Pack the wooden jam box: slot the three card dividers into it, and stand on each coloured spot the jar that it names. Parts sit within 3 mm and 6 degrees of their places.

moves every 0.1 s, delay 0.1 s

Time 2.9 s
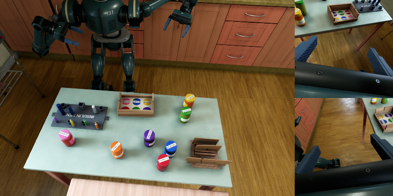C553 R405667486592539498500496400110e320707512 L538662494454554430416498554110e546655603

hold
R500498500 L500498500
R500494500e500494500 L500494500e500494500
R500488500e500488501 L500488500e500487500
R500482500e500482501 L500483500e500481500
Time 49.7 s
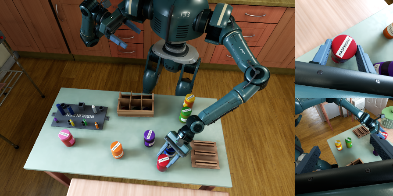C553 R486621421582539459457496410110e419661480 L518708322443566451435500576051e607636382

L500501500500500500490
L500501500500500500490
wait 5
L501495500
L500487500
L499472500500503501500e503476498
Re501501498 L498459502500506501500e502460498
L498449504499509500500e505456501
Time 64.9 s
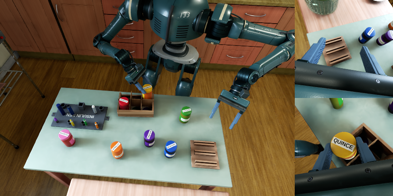C553 R502699416560571463447501415051e431681498 L576673350456565438418500557076e660627429

R499516501
R499511500
R500507500
R500504500
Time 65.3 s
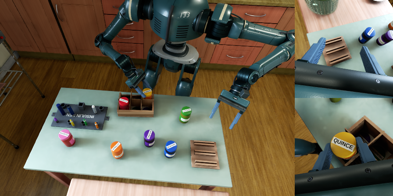C553 R502706416560571463447501415051e431682500 L576673350456565438418500557076e660627429

hold
hold
R500502500500500500510
hold
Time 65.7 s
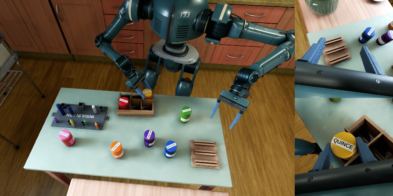C553 R502706416560571463447501415057e431682500 L576673350456565438418500557076e660627429

hold
hold
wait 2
R500493500
R500485500500500500515
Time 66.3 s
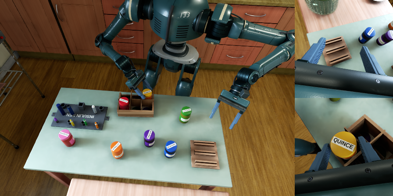C553 R502705416560571463447501415061e431682500 L576673350456565438418500557076e660627429

R500472497500502500500
R500463491500505500500
R501465474500509500500
R502474456499512499500
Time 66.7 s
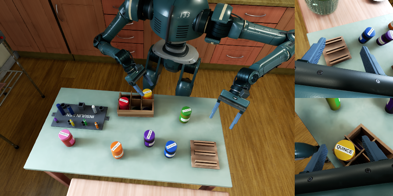C553 R502693411558571459442500419076e431681492 L576672350456565438418500557076e660627429

R502484445499514499500
R501491442499515499500e524505460
R501497442498515499500 Le500503502
R501501441498515499500
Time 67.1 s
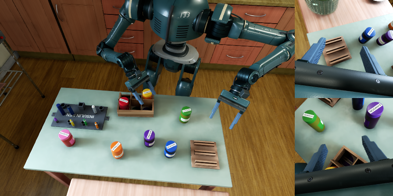C553 R503688388549569447427501432076e440682475 L576673350456565438418500557076e660628429

R500505441499515499500
R500509443499515499500
R500514448498514500500
R500518456498512500500
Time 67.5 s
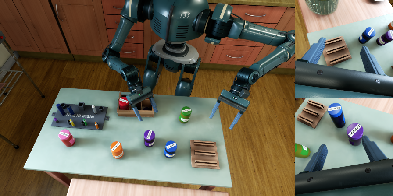C553 R503691364538568437414501449076e451681461 L576672350456565438418500557076e660628429

R500517469499509500500
R499513483499506500500
R499508493
hold
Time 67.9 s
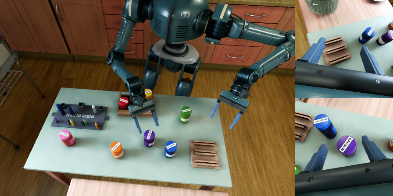C553 R503696356532567433410500457076e456681458 L576672350456565438418500557076e660628429

hold
R500500500
R500501499
R501503497
R502506495
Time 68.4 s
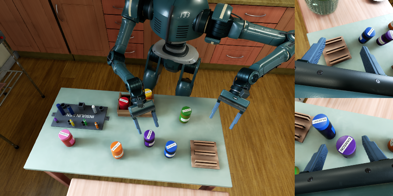C553 R504697355532567433410500457076e456681458 L576672350456565438418500557076e660628429

R502512494
R502518494
R502520496
R501518498
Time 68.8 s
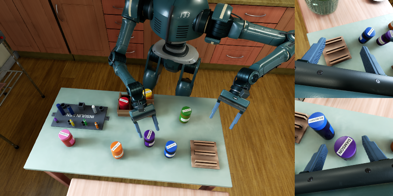C553 R505703353532567433410500457076e458682457 L576673350456565438418500557076e660628429

R500513500
R500507500500500500460
R500504500500500500460
R500503500500500500460
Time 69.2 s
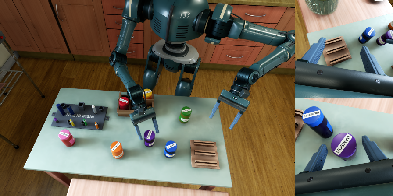C553 R505707353532567433410500457067e459682458 L576672350456565438418500557076e660628429

R500502500500500500460
R500500500500500500460
R500500500500500500490
R500500500500500500490
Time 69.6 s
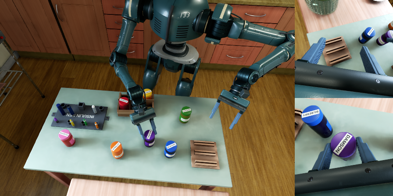C553 R505708353532567433410500457051e459683458 L576672350456565438418500557076e660628429

R500500500500500500490
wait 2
R500494500
R500486500
R500470501
R500458503
R500449508500499500500
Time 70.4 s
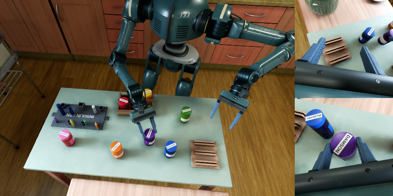C553 R505700353532567433410500457051e457680456 L576673350456565438418500557076e660628429

R500449515500498500500e491491495 L500500500
R499453526
R498461537499499500500
R497474546499498500500
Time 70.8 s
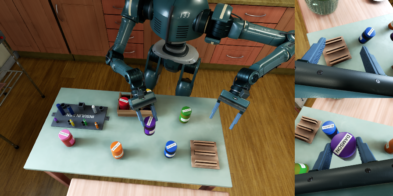C553 R504680361533567434411500455051e452677456 L576673350456565438418500557076e660628429

R497488553
R497498556
R497504556500498500500
R497508552
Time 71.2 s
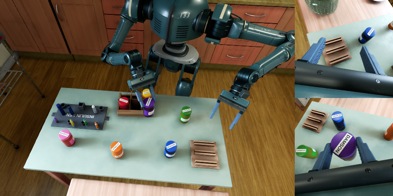C553 R503675383534567434411500454051e444682469 L576673350456565438418500557076e660628429

R498511545e490512537
R499510532501499500500e495509529
R499508520e496506520
R499505508
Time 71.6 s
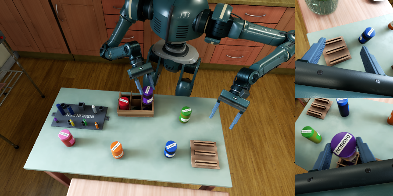C553 R502679399535567435412500452051e441686481 L576672350456565438418500557076e660628429

R500502503
hold
hold
R500503500
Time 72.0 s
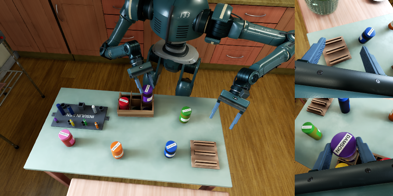C553 R502680400536567435412500452051e441686482 L576673350456565438418500557076e660628429

R500507500
R500512500
R500514500
R500514500
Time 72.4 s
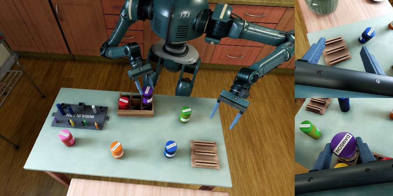C553 R502684400536567435412500452051e441687485 L576673350456565438418500557076e660628429

R499514501
R499515500
R500517500
R500521500
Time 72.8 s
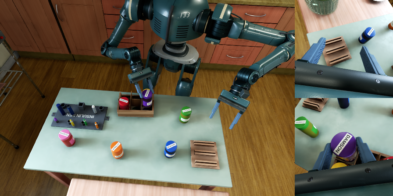C553 R502691400536567435412500452051e441688489 L576673350456565438418500557076e660628429

R500524500
R500526501
R500524501
R499518500
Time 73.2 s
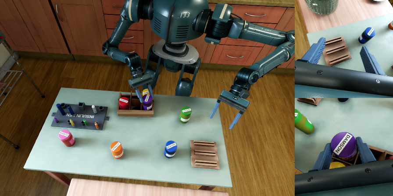C553 R502701400536567435412500452051e442690494 L576673350456565438418500557076e660628429

R500512500
R500508500
R500507501
hold
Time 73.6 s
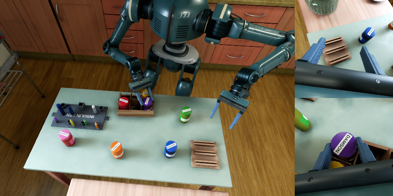C553 R502706400536567435412500452051e443691496 L576673350456565438418500557076e660628429

hold
R500502500500500500510
hold
hold
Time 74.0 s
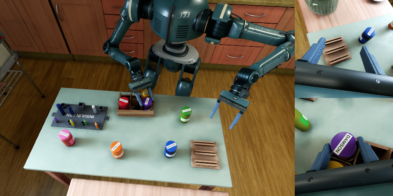C553 R502706400536567435412500452061e443691496 L576673350456565438418500557076e660628429

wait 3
R500495501
R501487500500500500515
R504473499500498500500
R512466497500495500500
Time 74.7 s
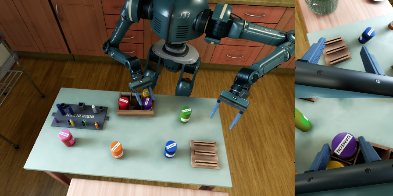C553 R502702400536567435412500452071e443690494 L576673350456565438418500557076e660628429

R529471493500491501500
R546482489500488501500
R555493487501486500500
R556498487501485500500
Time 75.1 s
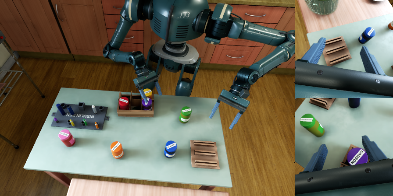C553 R516692397544567441420500440076e449689478 L576673350456565438418500557076e660628429

R556501488501485500500
R555504488500486500500
R551508489500487500500
R544510490500488500500
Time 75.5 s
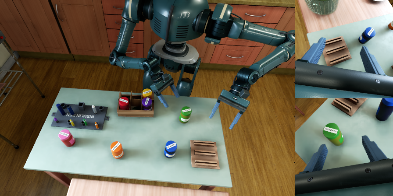C553 R539693392555568452434500425076e461688464 L576673350456565438418500557076e660628429

R531510493500491500500
R519508495500495500500
R508505498
R502501500500499500500
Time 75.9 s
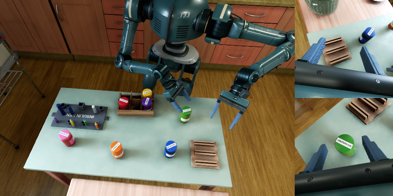C553 R551697389560569459443500418076e467686460 L576673350456565438418500557076e660628429

hold
R499500500
hold
hold
R504506497
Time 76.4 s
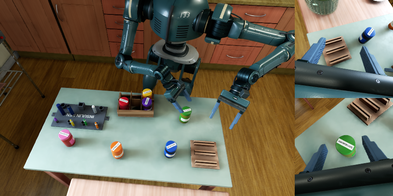C553 R551697389560569459444500417076e466686460 L576673350456565438418500557076e660628429

R507512496
R507519496
R504523497
R502520499
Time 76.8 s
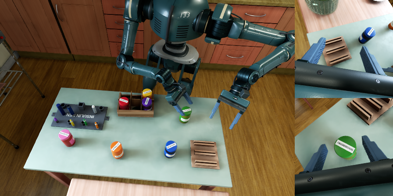C553 R553704388560569459444500417076e468688461 L576673350456565438418500557076e660628429

R500513500500500499460
R500506500500500499460
R500504500500500500460
R500501500500500500460
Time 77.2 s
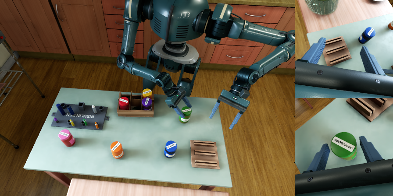C553 R553707388560568459444500417057e468688462 L576673350456565438418500557076e660628429

R500501500500500500460
R500500500500500500490
R500500500500500500490
R500500500500500500490
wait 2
R500494500
R499485500e502499497
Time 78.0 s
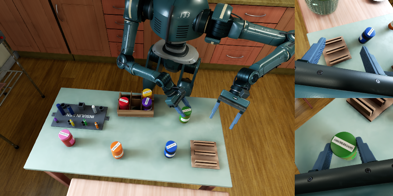C553 R553708388560568459444500417051e468688462 L576673350456565438418500557076e660628429

R498470500
R495458502
R488451504
R479452506500499500500
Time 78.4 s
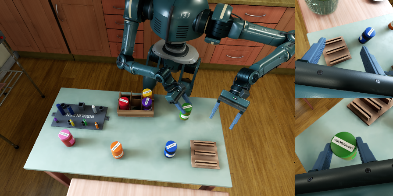C553 R552695388560569459444500417051e467685458 L576673350456565438418500557076e660628429

R468458509
R459464511499499500500
R452474513499499499500e468495512
R449481515
